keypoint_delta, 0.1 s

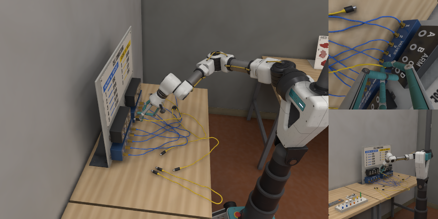R -93 904 1081, -50 86 7, -86 -50 12, 23, tips 0 41 169, 7 1 198, -7 1 198. Base. Camera 1052, 2 61 79, 100 -3 0

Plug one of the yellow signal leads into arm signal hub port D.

R489497501518510497484490504t500500500i471497488m528497488 B500500500
